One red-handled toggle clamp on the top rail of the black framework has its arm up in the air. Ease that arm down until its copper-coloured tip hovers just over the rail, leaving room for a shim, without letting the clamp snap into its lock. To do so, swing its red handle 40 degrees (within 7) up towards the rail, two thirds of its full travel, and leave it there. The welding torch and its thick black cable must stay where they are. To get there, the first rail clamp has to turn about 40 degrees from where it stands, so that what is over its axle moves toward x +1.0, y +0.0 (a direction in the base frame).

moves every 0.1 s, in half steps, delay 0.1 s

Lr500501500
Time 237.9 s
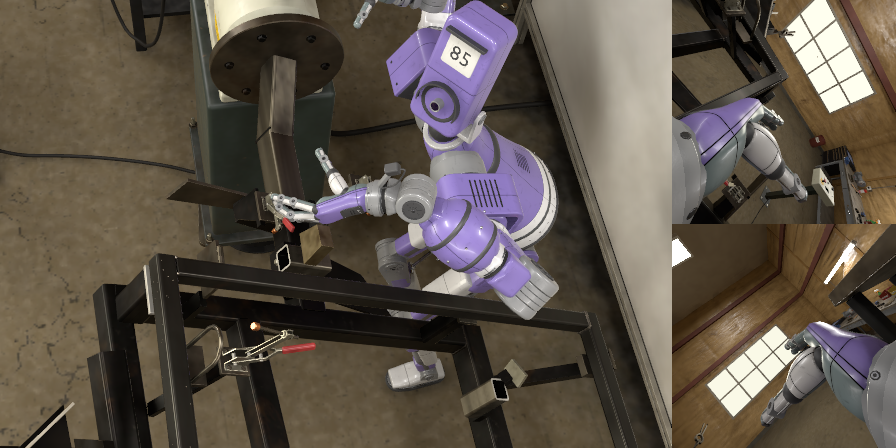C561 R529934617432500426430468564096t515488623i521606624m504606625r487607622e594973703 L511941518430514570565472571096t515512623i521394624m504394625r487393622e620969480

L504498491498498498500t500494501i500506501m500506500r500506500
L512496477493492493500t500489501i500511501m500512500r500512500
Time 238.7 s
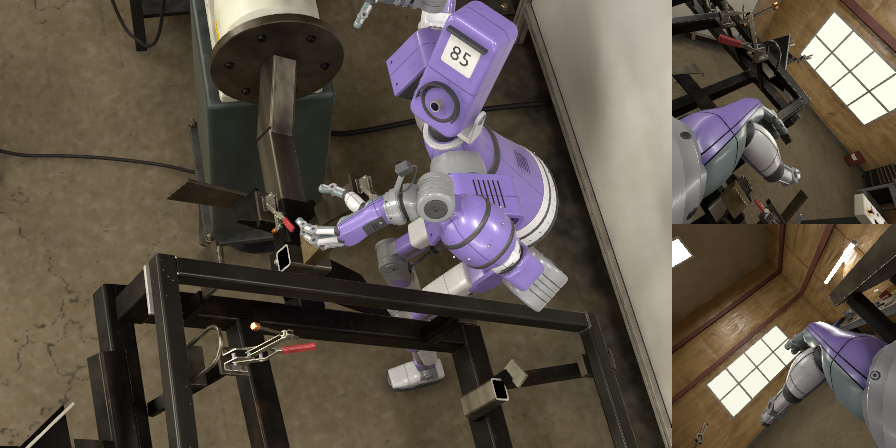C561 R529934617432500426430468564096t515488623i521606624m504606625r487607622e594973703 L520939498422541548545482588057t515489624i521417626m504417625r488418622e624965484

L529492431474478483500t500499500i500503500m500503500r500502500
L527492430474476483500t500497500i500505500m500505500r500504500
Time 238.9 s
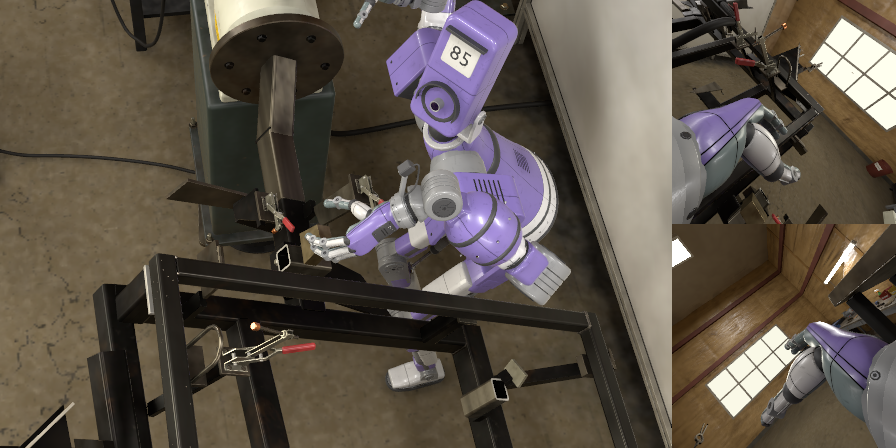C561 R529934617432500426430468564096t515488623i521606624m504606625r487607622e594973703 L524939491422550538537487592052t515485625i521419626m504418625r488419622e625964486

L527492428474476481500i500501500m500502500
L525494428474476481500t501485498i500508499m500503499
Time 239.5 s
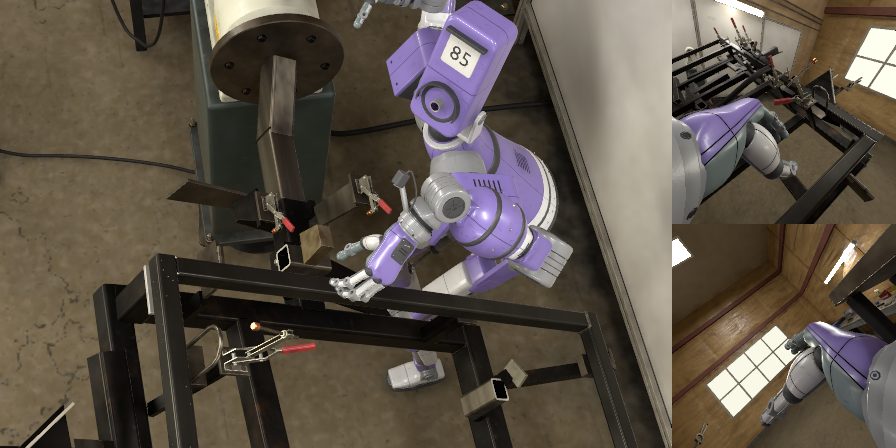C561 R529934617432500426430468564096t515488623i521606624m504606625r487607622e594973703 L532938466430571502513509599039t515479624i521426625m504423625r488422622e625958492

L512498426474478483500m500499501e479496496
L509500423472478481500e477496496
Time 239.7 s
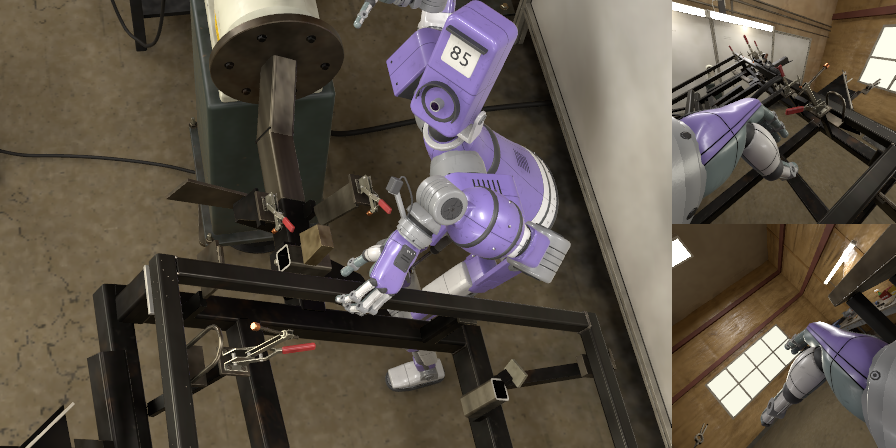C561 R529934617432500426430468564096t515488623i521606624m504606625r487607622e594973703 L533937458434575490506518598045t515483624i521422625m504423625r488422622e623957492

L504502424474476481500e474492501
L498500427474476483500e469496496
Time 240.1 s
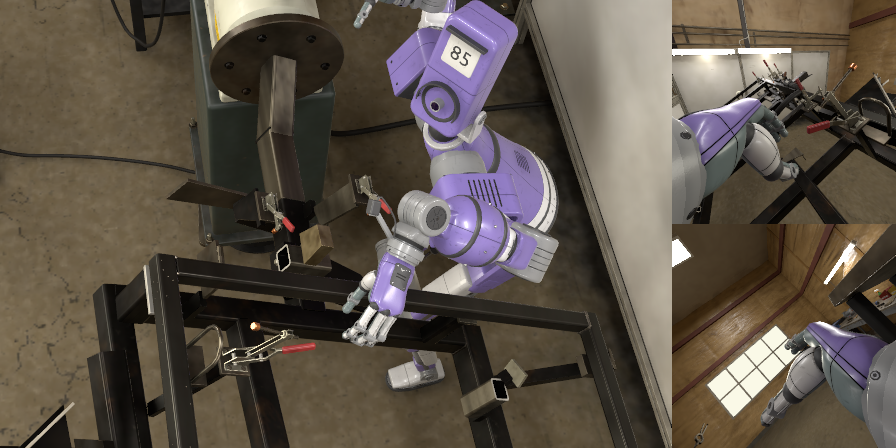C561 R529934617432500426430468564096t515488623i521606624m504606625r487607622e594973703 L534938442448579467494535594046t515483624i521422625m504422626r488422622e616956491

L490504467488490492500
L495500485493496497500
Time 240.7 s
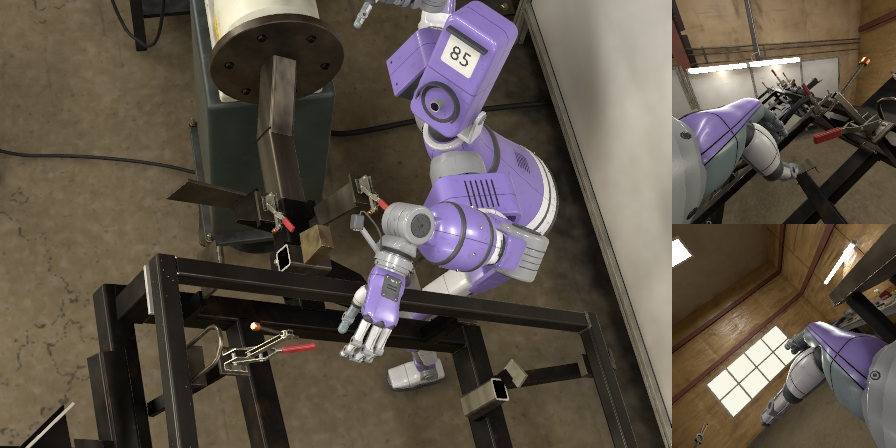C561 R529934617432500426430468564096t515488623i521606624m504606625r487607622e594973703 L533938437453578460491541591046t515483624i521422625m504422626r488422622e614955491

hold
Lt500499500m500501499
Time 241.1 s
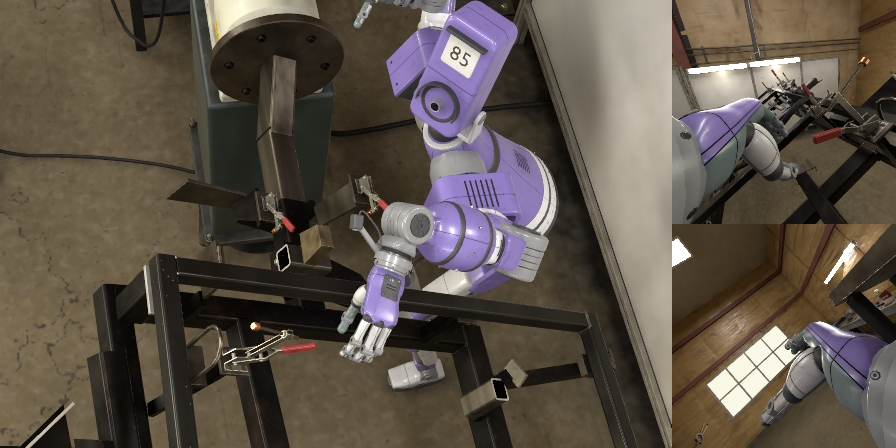C561 R529934617432500426430468564096t515488623i521606624m504606625r487607622e594973703 L532938437453579460491541591044t515482624i521423625m504424625r488423622e613955491

L468508492491492494500t500496500r500505500e465498497
L453510489486488491500t500497500i500504500m500504500r500505500e449496498
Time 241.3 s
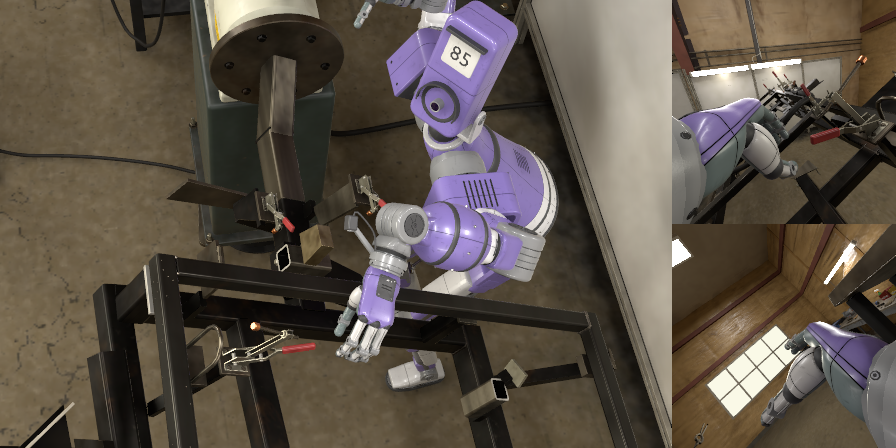C561 R529934617432500426430468564096t515488623i521606624m504606625r487607622e594973703 L530939436456578456489544589037t515479624i521427625m504427625r488427622e610955491

L445508488484486489500t500497500i500504500m500505500r500505500e437496502
L443506489484484489500t500497500i500504500m500505500r500505500e430498505
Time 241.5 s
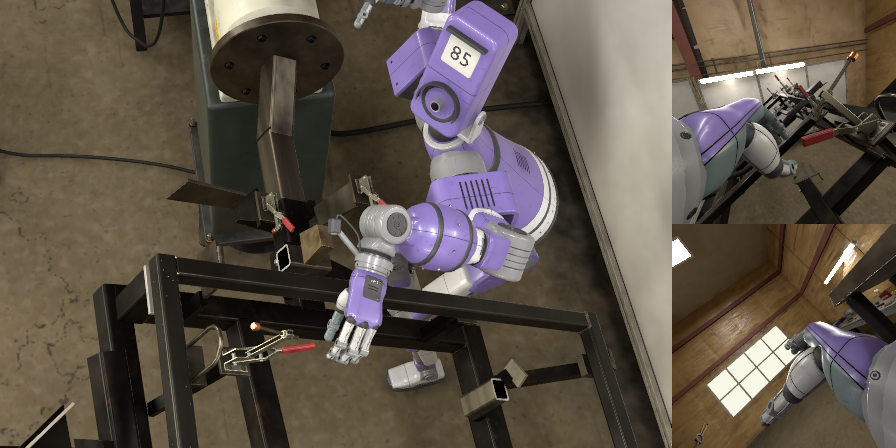C561 R529934617432500426430468564096t515488623i521606624m504606625r487607622e594973703 L524940435461577450487549586033t515477624i521429625m504430625r488430622e604955491

L447506492484486489500t500497500i500504500m500505500r500505500e432502507
L454504493484488491500t499497500i500504500m500505500r500505500e438504508
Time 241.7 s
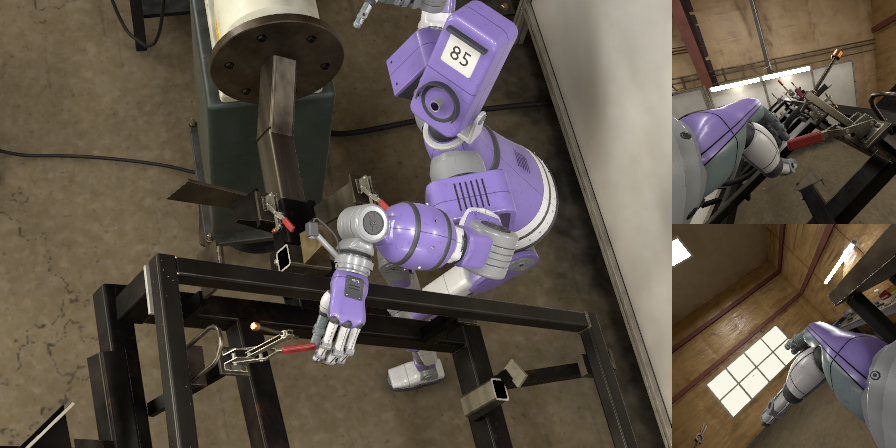C561 R529934617432500426430468564096t515488623i521606624m504606625r487607622e594973703 L519940433467576444484554582029t516476624i521432625m504433625r488433622e596955492

L464502495489490494500t499496500i500504500m500505500r500505500e450506506
L475500497493494495500t500496500i500504500m500505500r500505500e466506503
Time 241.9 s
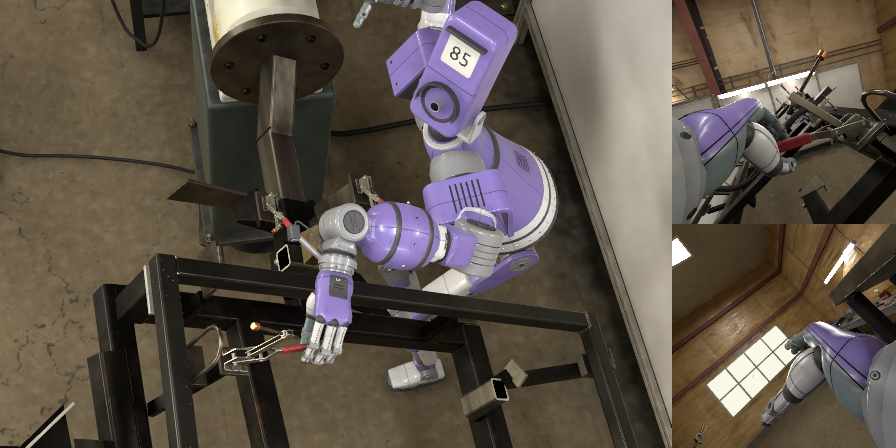C561 R529934617432500426430468564096t515488623i521606624m504606625r487607622e594973703 L515941433472574439483558579024t515474624i521434625m504436625r488436622e591955493

L487500498t500496500i500504500m500505500r500505500e484504499
L496502499498498498500t500496500i500504500m500505500r500505500
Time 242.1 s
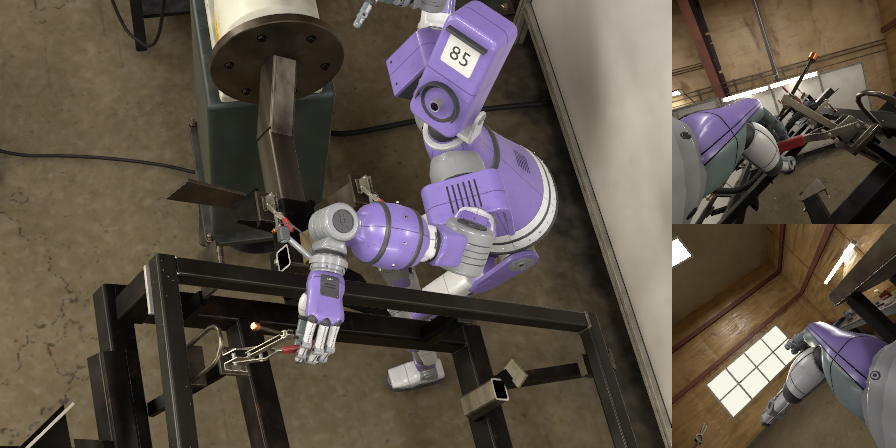C561 R529934617432500426430468564096t515488623i521606624m504606625r487607622e594973703 L513941432473574438483560578018t515471624i521437625m504439625r488439622e588956493

L500500500t500496500i500504500m500505500r500505500
Lt500496500i500505500m500505500r500505500
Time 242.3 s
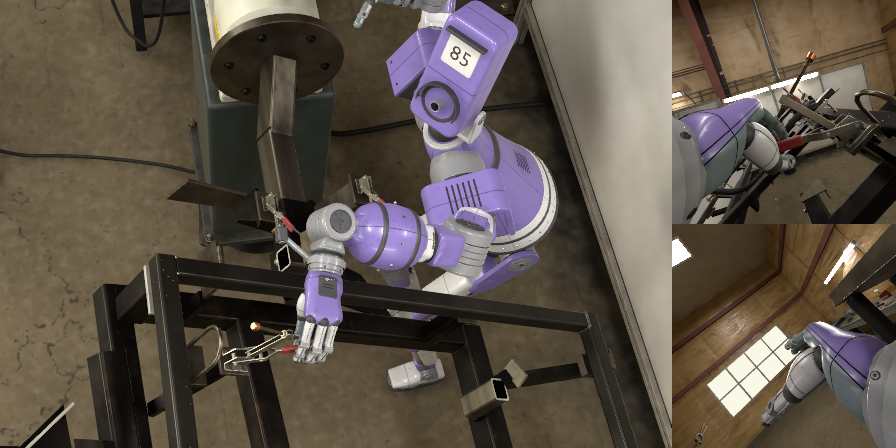C561 R529934617432500426430468564096t515488623i521606624m504606625r487607622e594973703 L513941432474573437482560578013t515469624i521439625m504442625r488442622e588956493

Lt500496500i500505500m500505500r500505500
Lt500496500i500505500m500505500r500505500
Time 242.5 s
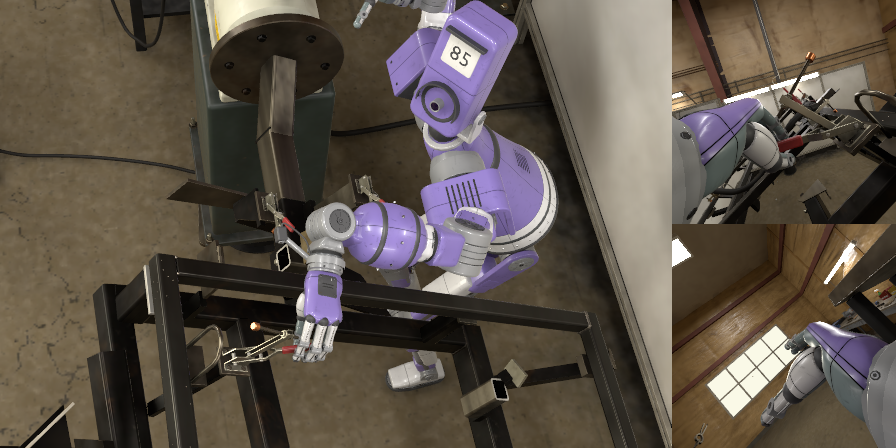C561 R529934617432500426430468564096t515488623i521606624m504606625r487607622e594973703 L513941432474573437482560578008t515467624i521442625m504446625r488445622e588956493

Lt500496500i500505500m500504500
Lt500496500i500505500
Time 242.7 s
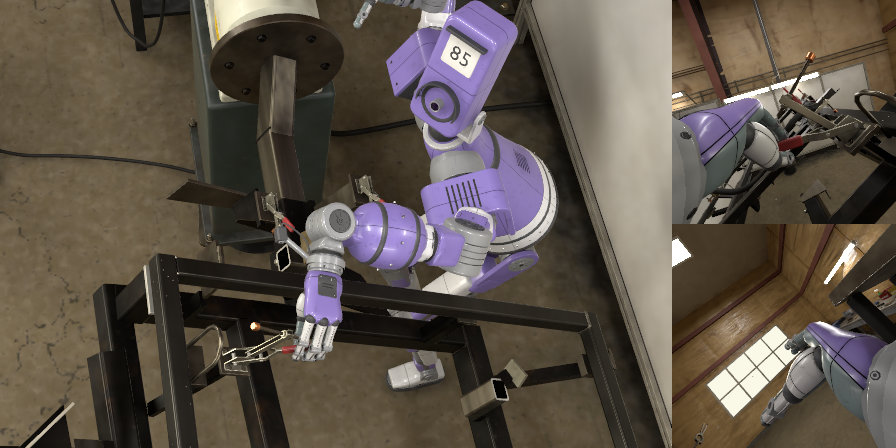C561 R529934617432500426430468564096t515488623i521606624m504606625r487607622e594973703 L513941432474573437482560578003t515464624i521444626m504448625r488448622e588956493

Li500500499
Lt500494498i500505498m500501499r500504500
Lt501488495i499509496m500503498
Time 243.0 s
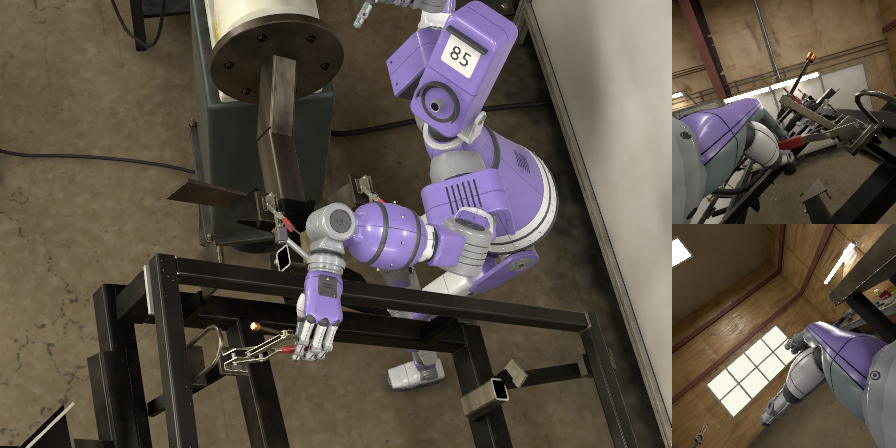C561 R529934617432500426430468564096t515488623i521606624m504606625r487607622e594973703 L513941432474573437482560578002t515464625i521444626m504449625r488449622e588956493

Lt502484493i499511496m500504497
Lt502485494m500503498
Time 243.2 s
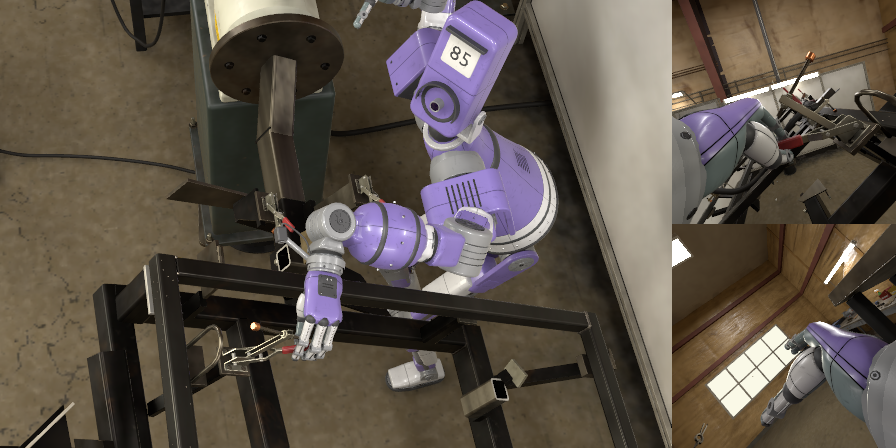C561 R529934617432500426430468564096t515488623i521606624m504606625r487607622e594973703 L513941432474573437482560578000t515462624i521446625m504451624r487452622e588956493

L500494502498502498500
L500488502495502497500
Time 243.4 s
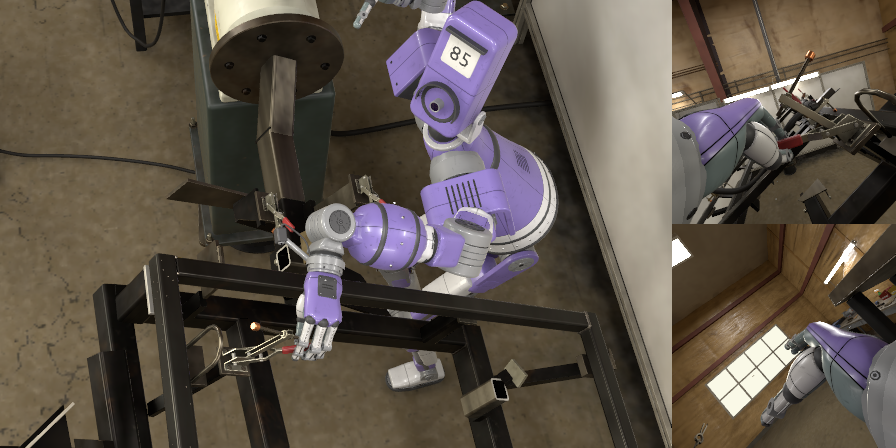C561 R529934617432500426430468564096t515488623i521606624m504606625r487607622e594973703 L513941432474573437482560578000t515461623i521446625m504452623r488453622e588956493

L500478502492504491500t501491497i500506498m500500501e497504496
L498468502487508484500t502489497i500507498e493504497
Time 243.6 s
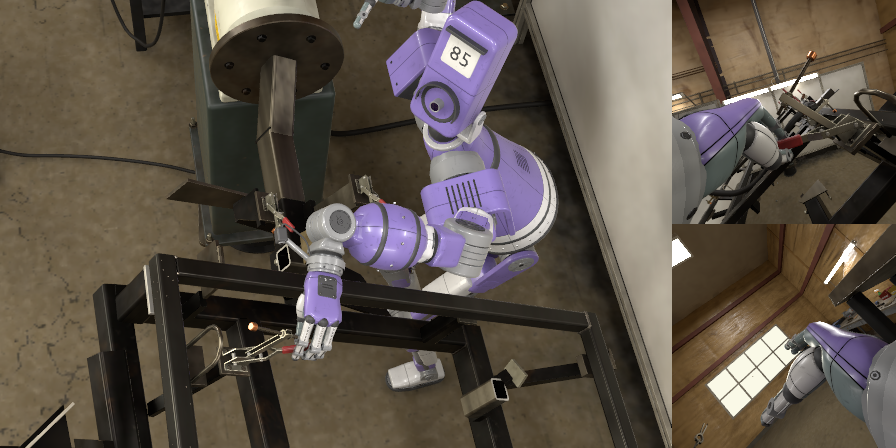C561 R529934617432500426430468564096t515488623i521606624m504606625r487607622e594973703 L513940432475573436484562577000t515461623i521446625m504452623r488453622e588956492

L496464501486512480500t502488496i499508497m500501500
L494462501486514480500t502485495i499509497m500502499
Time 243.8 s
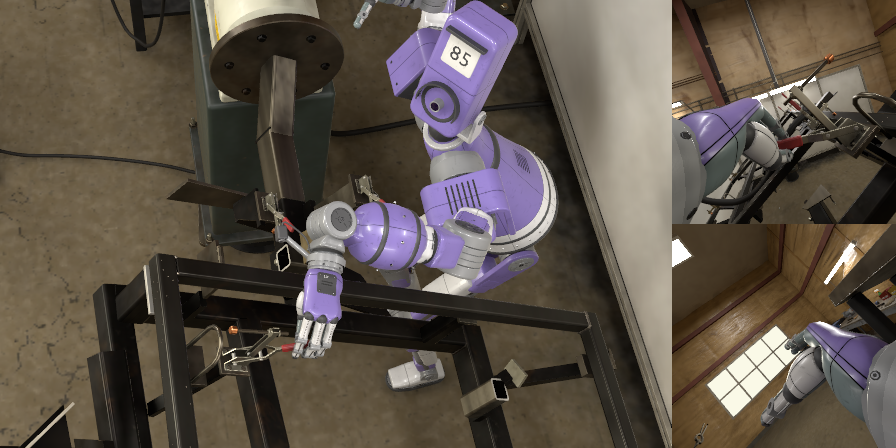C561 R529934617432500426430468564096t515488623i521606624m504606625r487607622e594973703 L513937432477571434491566574000t515462624i521446625m504452624r488453622e587956493

L492462502486516480500e494500501
L490464502486516480500i500510496e493504497
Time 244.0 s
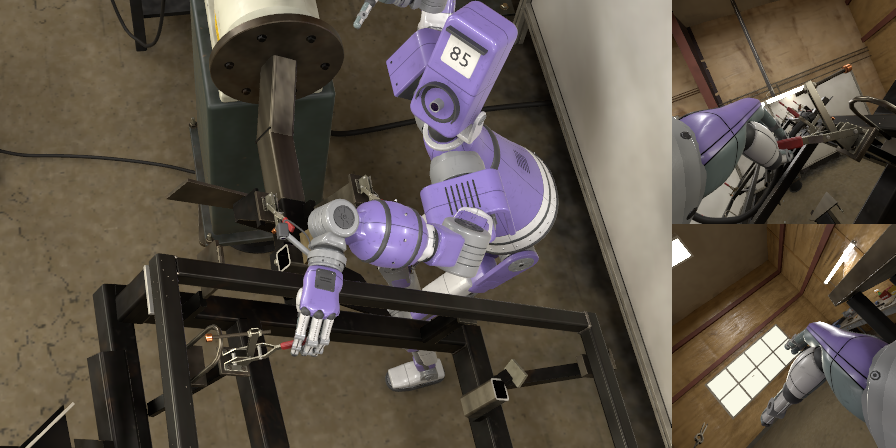C561 R529934617432500426430468564096t515488623i521606624m504606625r487607622e594973703 L512933432479570432500570572000t515461623i521446625m504453624r488453622e587956493

L488462500488518480500
L484462503488520480500
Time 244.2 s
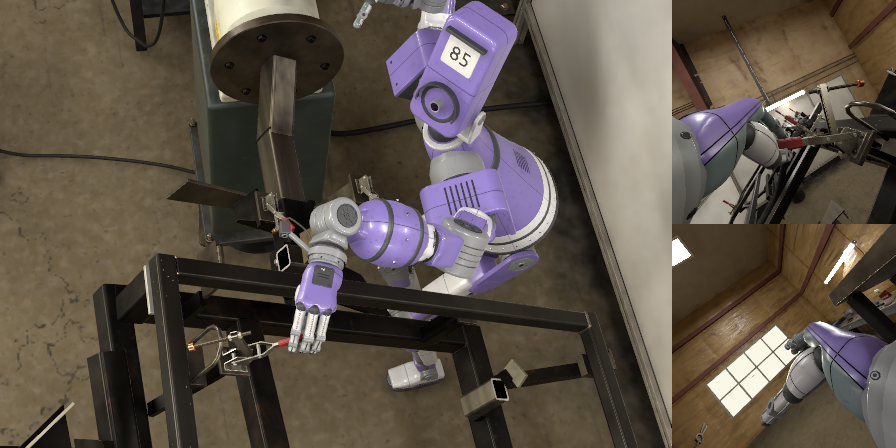C561 R529934617432500426430467564096t515488623i521606624m504606625r487607622e594973703 L511930431480568430509573568000t514460623i522446625m504453624r488453622e585956493

L484468503490520482500
L486472503493518485500
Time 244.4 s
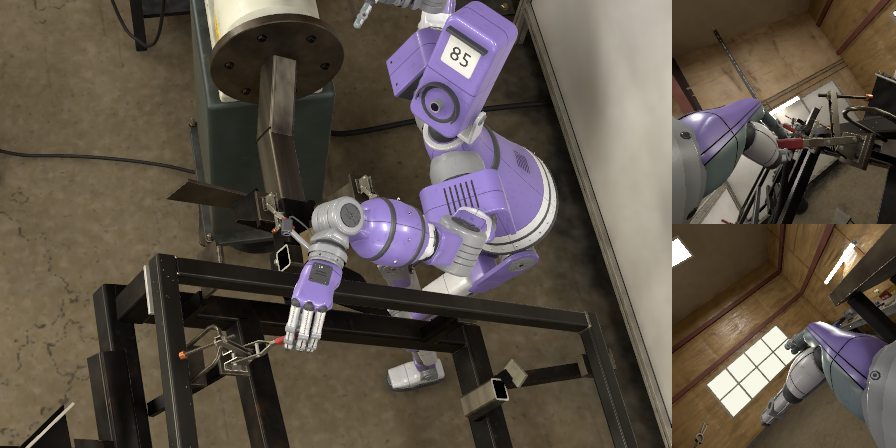C561 R529934617432500426430468564096t515488623i521606624m504606625r487607622e594973703 L510926431480567429519574565000t514460623i522446625m504453624r488453622e584956494

L489480504496514489500
L491486506497510493500
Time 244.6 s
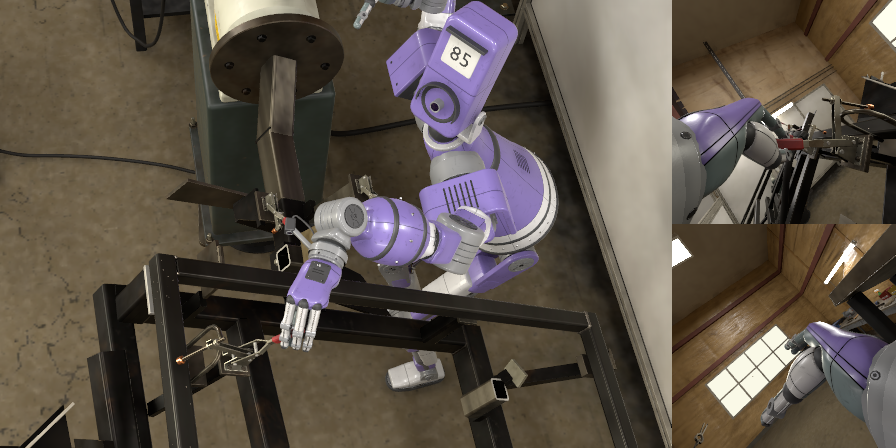C561 R529934617432500426430468564096t515488623i521606624m504606625r487607622e594973703 L508924430480567429527574562000t514460623i522446625m504453624r488453622e583955495

L495490507t504487495i498511496
hold
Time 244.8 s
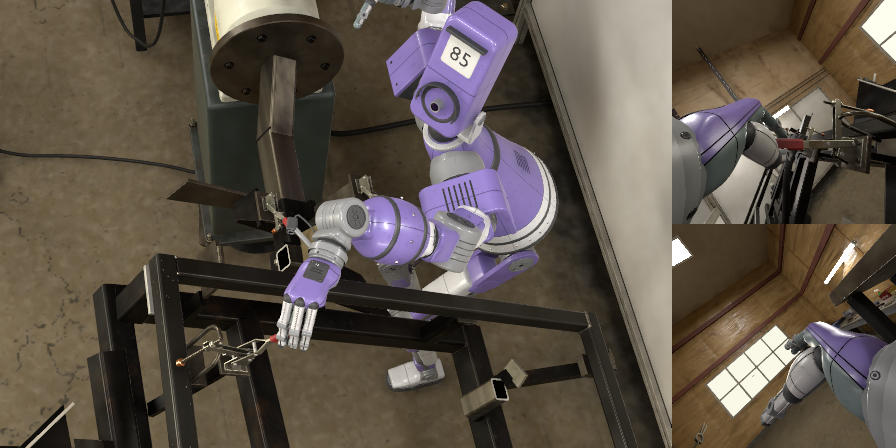C561 R529934617432500426430468564096t515488623i521606624m504606625r487607622e594973703 L508923430480567429530573561000t514460623i522446625m504453624r488453622e582955496

hold
hold
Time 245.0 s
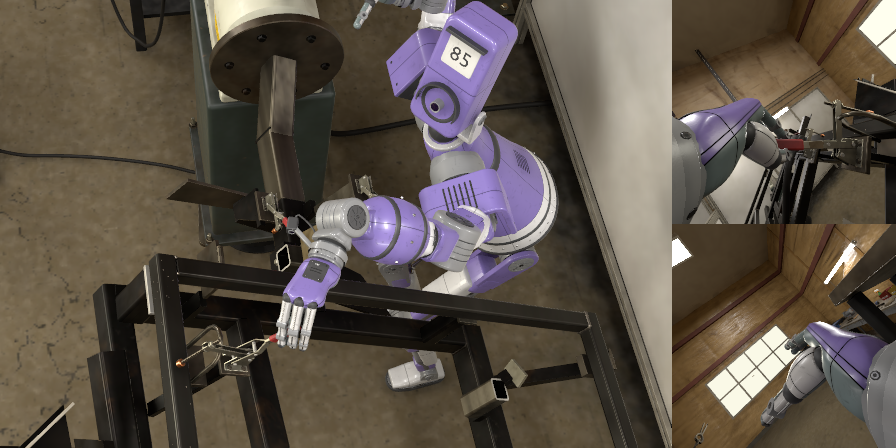C561 R529934617432500426430468564096t515488623i521606624m504606625r487607622e594973703 L508923430480567429531574560000t514461623i521446625m504453624r488453622e582955496

L502498508t503490497i499508497
L502496508t501497499i500502499m500501500
L503494507t500501500i500499500m500499500r500499500
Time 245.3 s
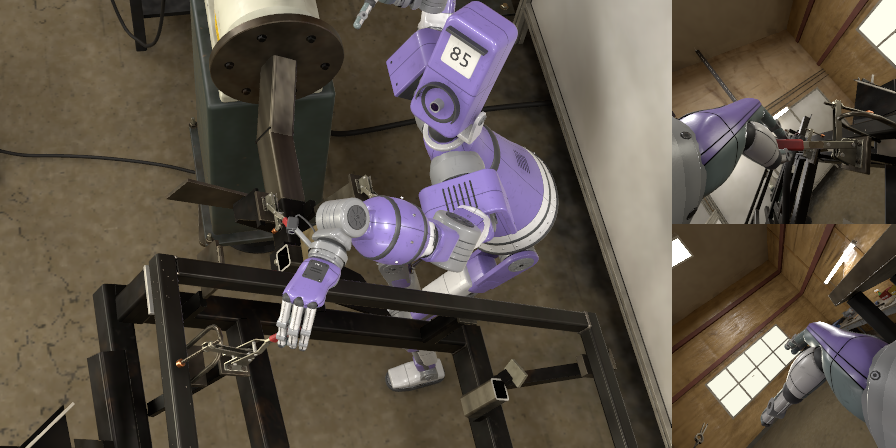C561 R529934617432500426430468564096t515488623i521606624m504606625r487607622e594973703 L508923430479567429531574560000t514460623i521445625m504453624r488453622e583955496

L505494507t500501500m500498500r500498500
L505494507t500501500i500499500m500497500r500497500
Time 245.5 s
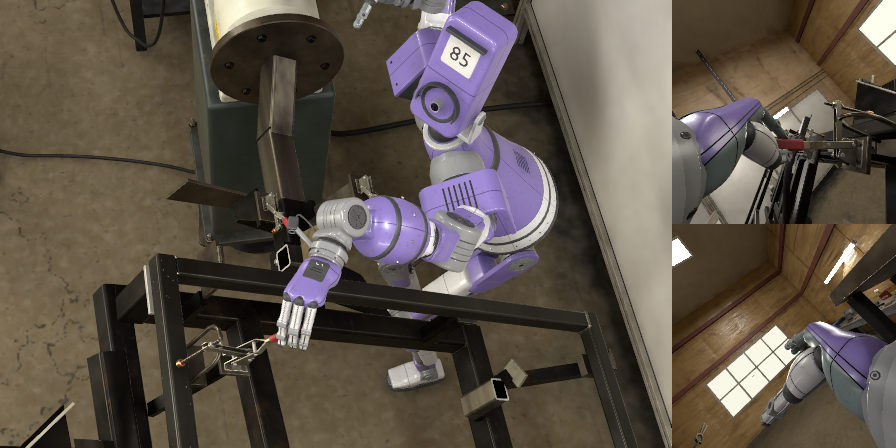C561 R529934617432500426430468564096t515488623i521606624m504606625r487607622e594973703 L508922430479567429531574560000t514463624i521444626m504452624r488452622e583955496

L507494505t500501499i500499499m500497500r500497500
L513490506t500506500i500495499m500491501r500492500
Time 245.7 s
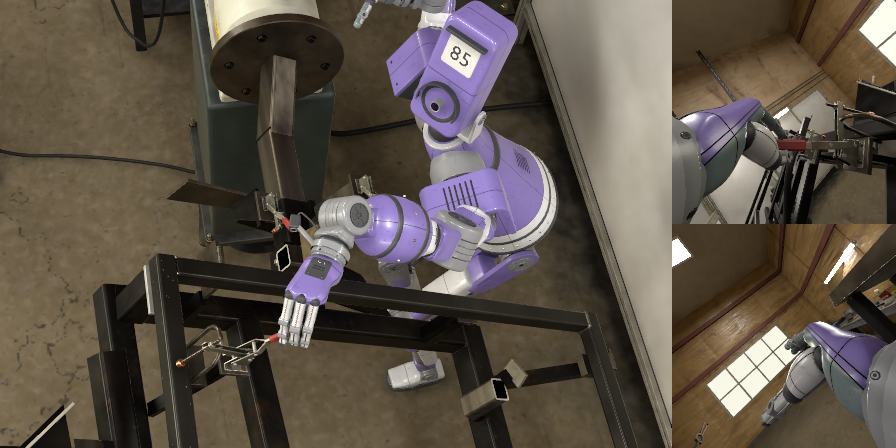C561 R529934617432500426430468564096t515488623i521606624m504606625r487607622e594973703 L509922431479567429531574560002t514463624i521442626m504450624r488450622e583955496

L524484510t501514500i500489499m500488500r500485500
L547480523t501519501i500482499m500483501r500481500
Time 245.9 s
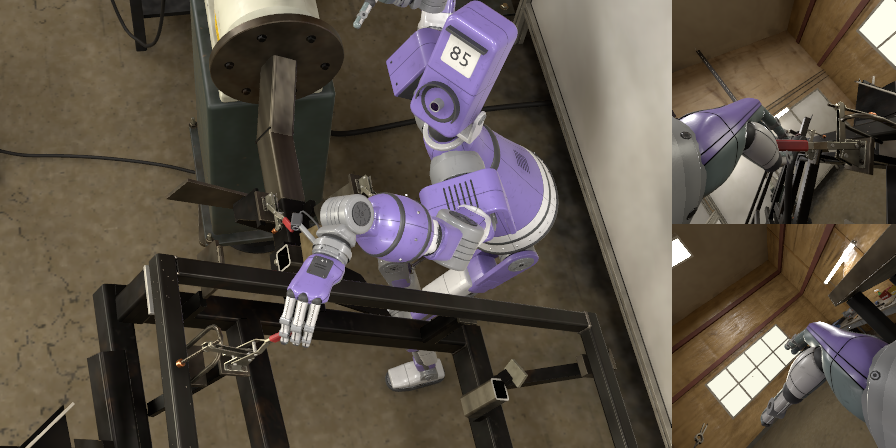C561 R529934617432500426430468564096t515488623i521606624m504606625r487607622e594973703 L510921432479567429531574560009t514467623i521439625m504446624r488446622e585954496

L568478536t501519501i500481500m500482501r500481500
L577482548m500484501e572496484
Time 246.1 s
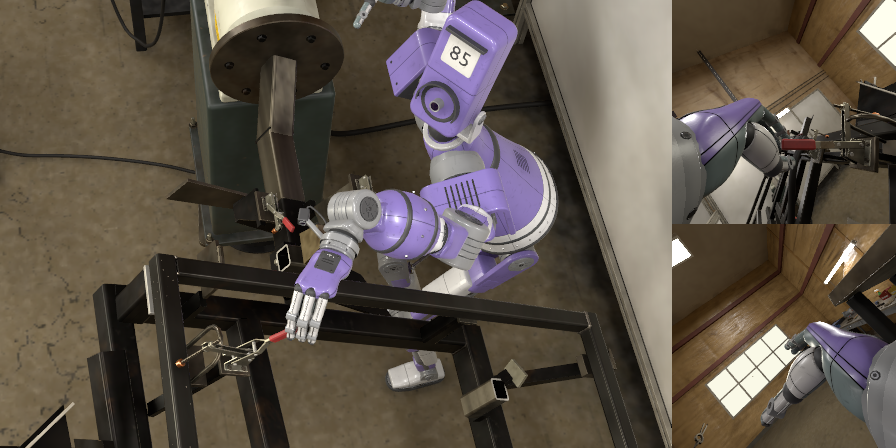C561 R529934617432500426430468564096t515488623i521606624m504606625r487607622e594973703 L516918435479567428530574560033t515479624i521427625m504435624r488433622e592953495

L572492555t500505500i500495501m500488501r500489500e566502485
L569500562m500493500e567504489
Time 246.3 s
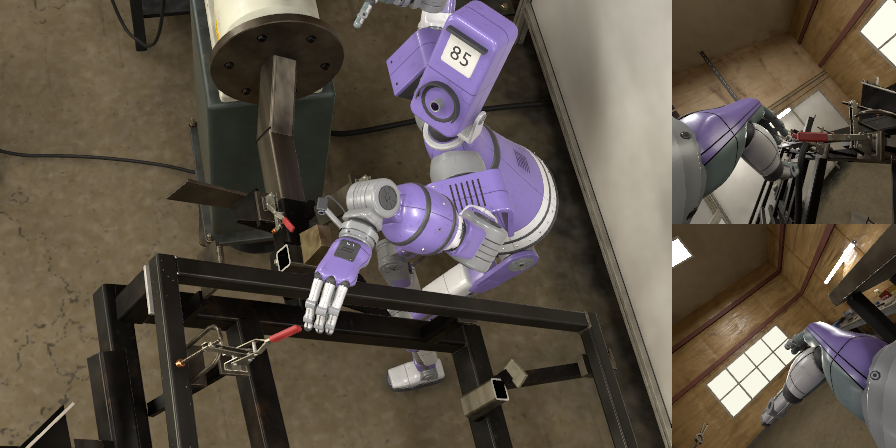C561 R529934617432500426430467564096t515488623i521606624m504606625r487607622e594973703 L524917440479566428530574560050t515487625i521419625m504425625r488425622e599953493

L565506561i500501500e560504493
L548504546
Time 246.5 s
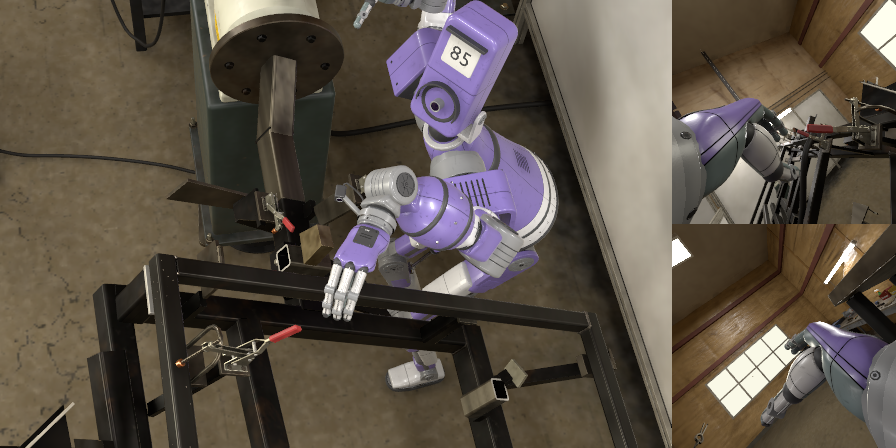C561 R529934617432500426430468564096t515488623i521606624m504606625r487607622e594973703 L531917446479566428530574559052t515487624i521419626m504420625r488420622e606954492

L530504531
L513504514
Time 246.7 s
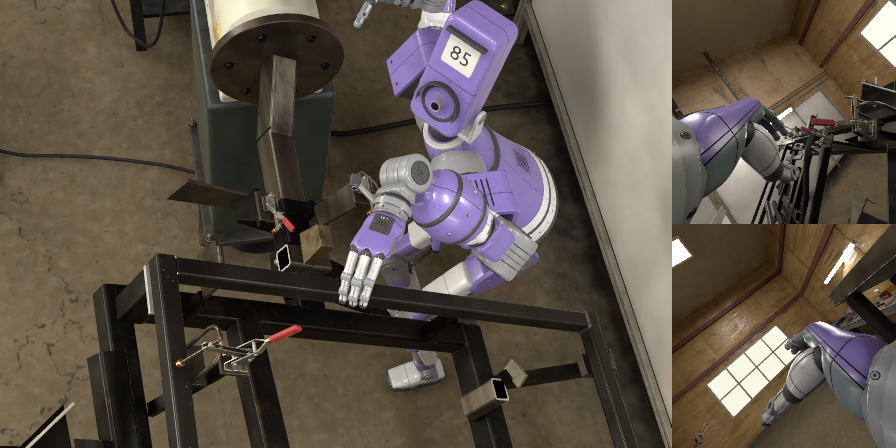C561 R529934617432500426430468564096t515488623i521606624m504606625r487607622e594973703 L535917451479566428530574560052t515487624i521420625m504420625r487419622e609954492

hold
hold
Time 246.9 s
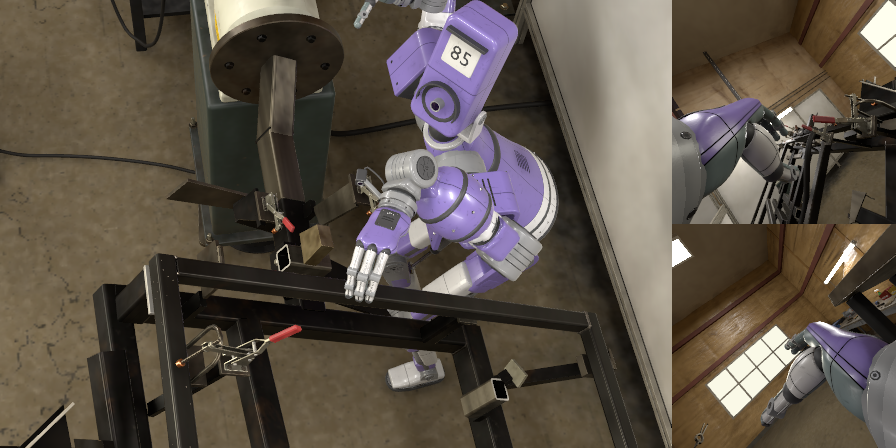C561 R529934617432500426430468564096t515488623i521606624m504606625r487607622e594973703 L536918452479567428531574560052t515487624i521420625m504420625r487419622e610954492

hold
hold
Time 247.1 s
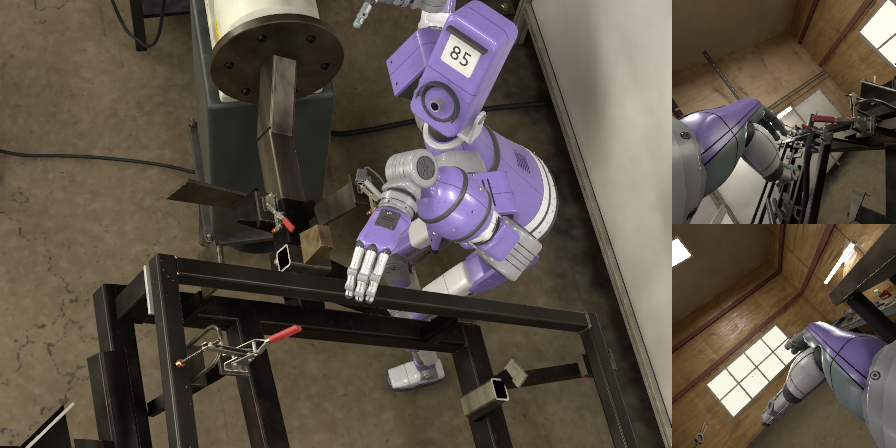C561 R529934617432500426430468564096t515488623i521606624m504606625r487607622e594973703 L536918452479567429531574560052t515487624i521420625m504420625r487419622e609954492

hold
hold
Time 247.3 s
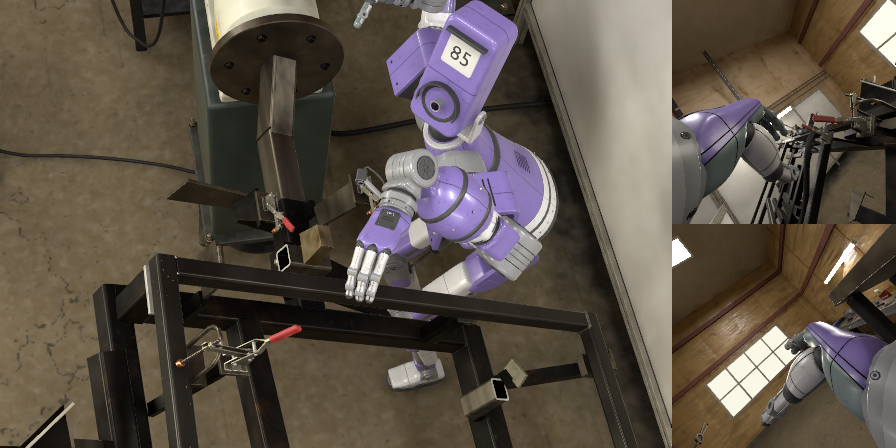C561 R529934617432500426430468564096t515488623i521606624m504606625r487607622e594973703 L536918452479567429531574560052t515487624i521420625m504420625r487419622e609954492

hold
hold
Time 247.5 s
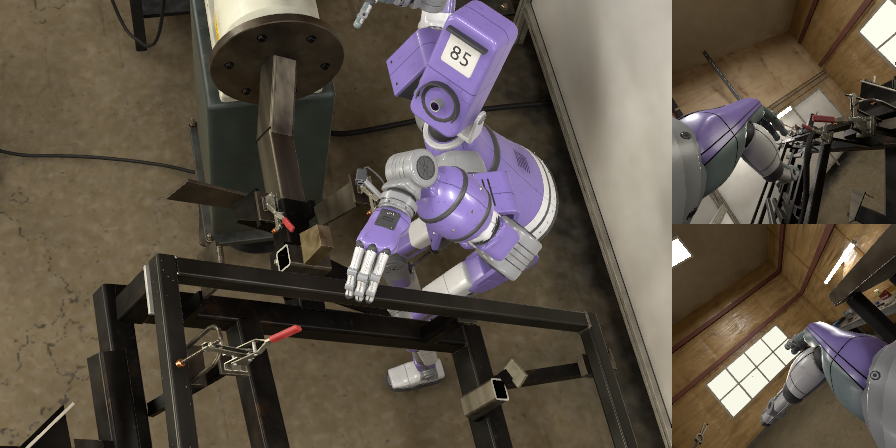C561 R529934617432500426430468564096t515488623i521606624m504606625r487607622e594973703 L536918452479567429531574560052t515487624i521420625m504420625r487419622e609954492

hold
hold
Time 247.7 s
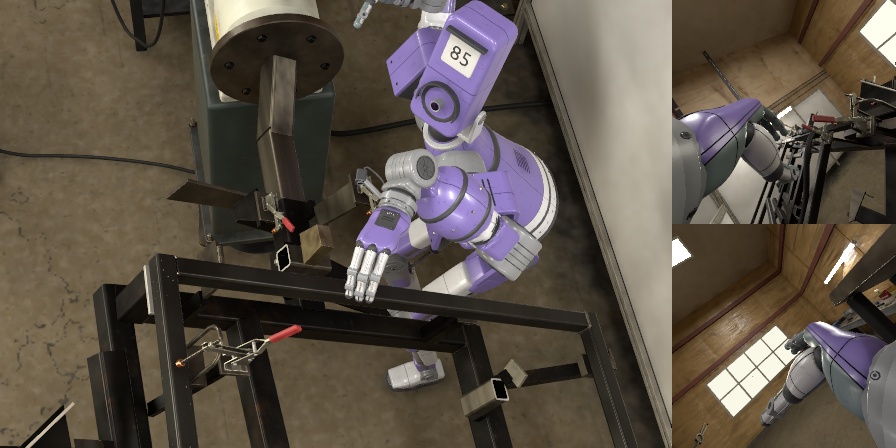C561 R529934617432500426430468564096t515488623i521606624m504606625r487607622e594973703 L536918452479567429531574560052t515487624i521420625m504420625r487419622e609954492

done
